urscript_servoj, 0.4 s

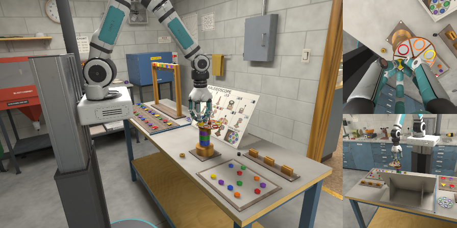R joints 8 20 126 0 34 80, 472 -60 202, 0 0 -100, 1 -100 0, 16, tips 0 -16 147, 17 -5 147, 10 14 147, -9 13 147, -15 -5 147. Torso joints 806. Base. Camera 121 -896 535, 23 92 -32, 96 -26 -6
servoj([0.1483, 0.3483, 2.1980, 0.0072, 0.5969, 1.4048])
rq_move(229)
set_thumb([0.000, -0.016, 0.147])
set_index([0.017, -0.005, 0.147])
set_middle([0.010, 0.014, 0.147])
set_ring([-0.009, 0.013, 0.147])
set_little([-0.015, -0.005, 0.147])
set_torso([0.806])
set_base([0.000, 0.000, 0.0000])

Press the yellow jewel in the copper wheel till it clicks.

servoj([0.1475, 0.3590, 2.1981, 0.0073, 0.5866, 1.4056])
rq_move(252)
set_thumb([0.000, -0.012, 0.146])
set_index([0.012, -0.003, 0.146])
set_middle([0.007, 0.009, 0.146])
set_ring([-0.007, 0.009, 0.146])
set_little([-0.011, -0.004, 0.146])
